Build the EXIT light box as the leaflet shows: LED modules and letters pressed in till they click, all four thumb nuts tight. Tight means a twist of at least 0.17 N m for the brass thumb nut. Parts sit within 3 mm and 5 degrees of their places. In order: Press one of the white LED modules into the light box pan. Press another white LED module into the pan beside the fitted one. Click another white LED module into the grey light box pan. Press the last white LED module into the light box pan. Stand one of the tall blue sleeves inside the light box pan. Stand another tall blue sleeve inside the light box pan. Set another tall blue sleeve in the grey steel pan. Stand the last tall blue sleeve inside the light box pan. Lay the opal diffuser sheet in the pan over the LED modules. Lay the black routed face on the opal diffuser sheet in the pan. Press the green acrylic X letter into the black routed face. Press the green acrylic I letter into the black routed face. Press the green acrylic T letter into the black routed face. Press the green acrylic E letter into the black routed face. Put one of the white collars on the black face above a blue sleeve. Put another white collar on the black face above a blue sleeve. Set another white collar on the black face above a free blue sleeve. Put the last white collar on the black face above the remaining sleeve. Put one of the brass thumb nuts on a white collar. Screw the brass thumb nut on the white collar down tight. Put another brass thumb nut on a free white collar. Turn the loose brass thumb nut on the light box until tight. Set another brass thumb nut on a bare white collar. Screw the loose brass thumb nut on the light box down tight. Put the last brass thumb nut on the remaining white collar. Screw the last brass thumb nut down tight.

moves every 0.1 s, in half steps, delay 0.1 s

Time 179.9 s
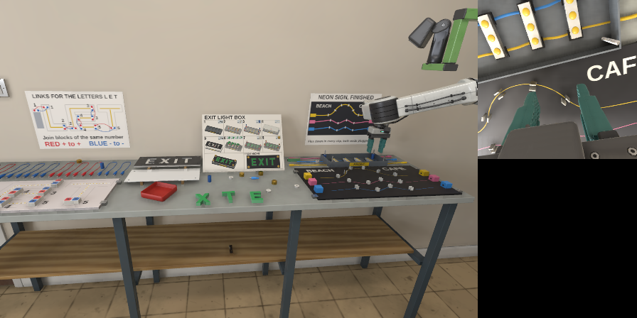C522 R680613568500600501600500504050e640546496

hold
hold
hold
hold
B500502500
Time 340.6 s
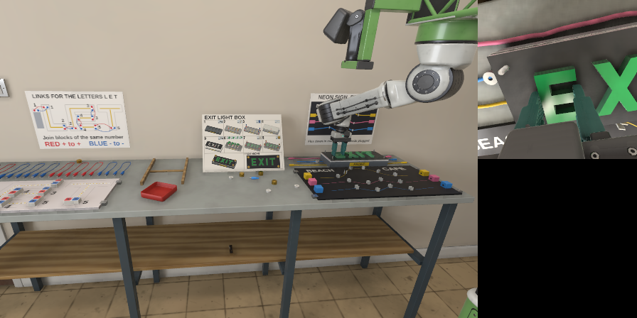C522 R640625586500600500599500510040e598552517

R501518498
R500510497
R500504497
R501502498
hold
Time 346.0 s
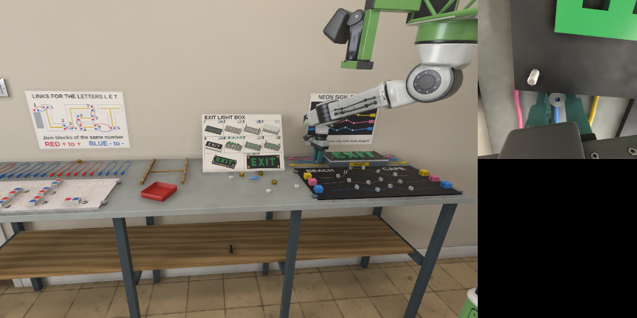C522 R615637590500600500538500407021e595553514

hold
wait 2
R500488500
R500474500
R498454499
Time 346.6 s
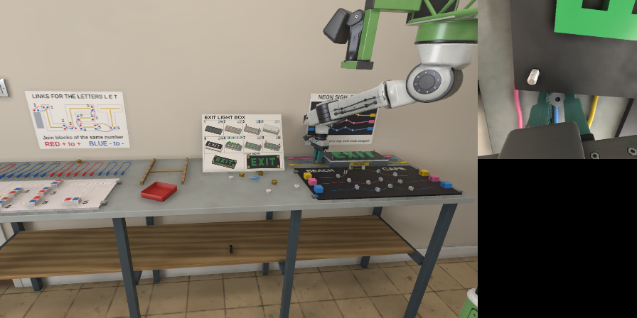C522 R615636590500600500538500407019e594552514

R501438498
R503424500e473458500
R508422499
R525432496
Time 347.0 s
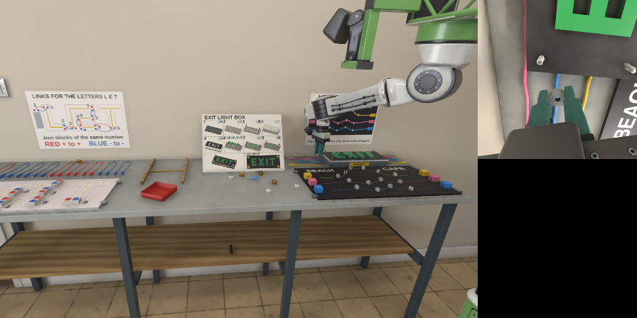C522 R615624590500600500538500407019e589546514

R549450494
R576472491
R594488489
R604498489500500500500e540500527
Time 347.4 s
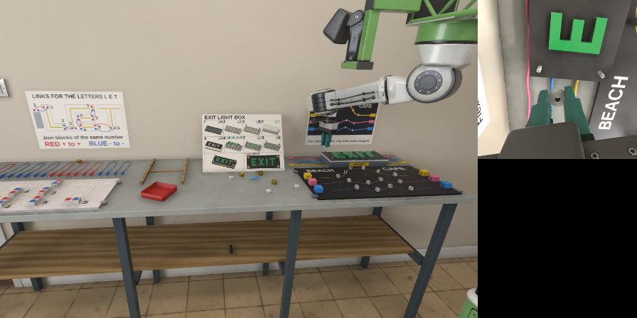C522 R625613589500600500538500407019e589542516

R605500488e544500527
R605500488e549500528
R607500489
R607498489
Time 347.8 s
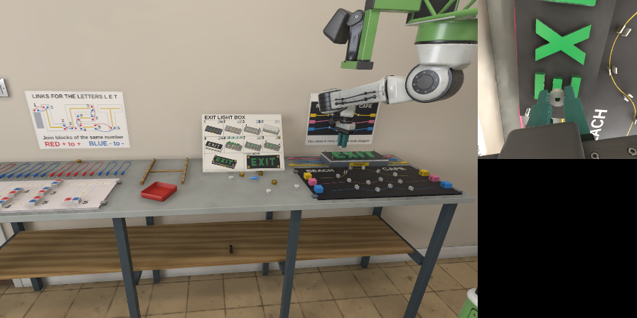C522 R647613587500600500538500407019e599542521

R608498487
R605500488
R605500488e571496524
R607500489
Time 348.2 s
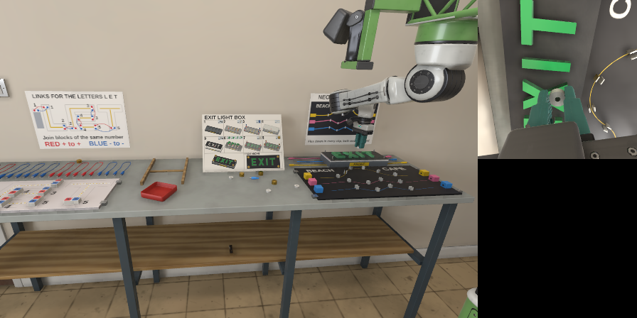C522 R670613584500600500538500407019e612543527

R607498489
R600498488
R587498489
R565500493
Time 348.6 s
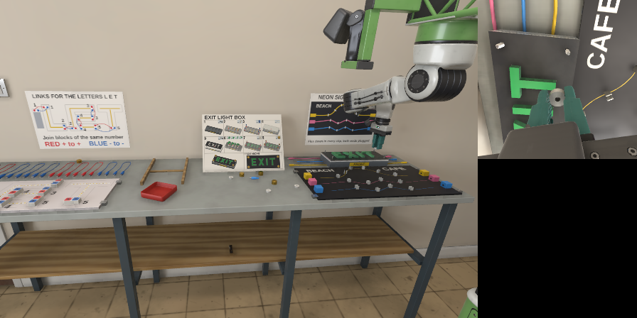C522 R692612582500600500538500407019e629543531

R541500495
R518500499
hold
hold
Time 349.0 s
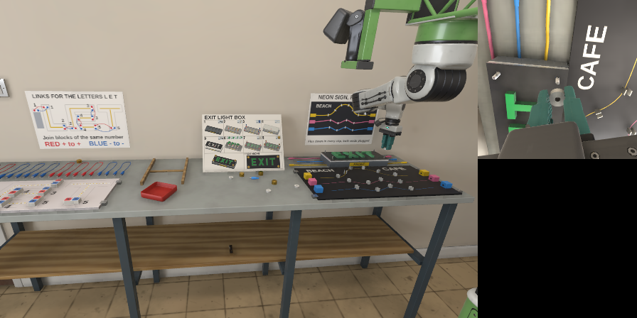C522 R702613581500600500538500407019e637543531

hold
R500504500
R501512498
R500522497e503504500
R498530499
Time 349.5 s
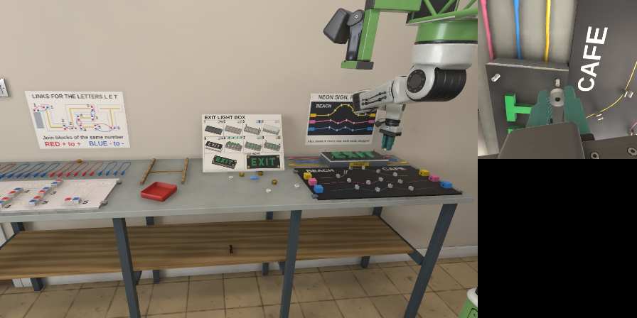C522 R702613581500600500538500407019e638543531

R500528500
R500524500
R500518500
R500512500
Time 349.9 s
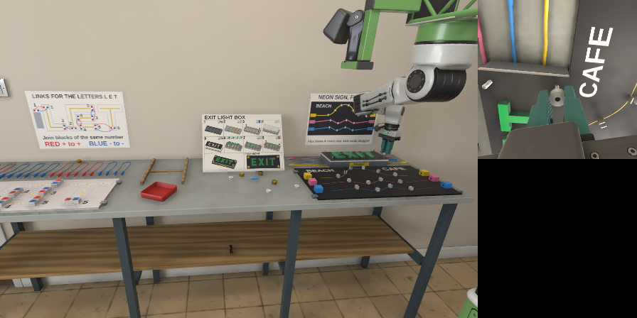C522 R702620581500600500538500407019e639545531

R501508498
hold
R500502500
hold
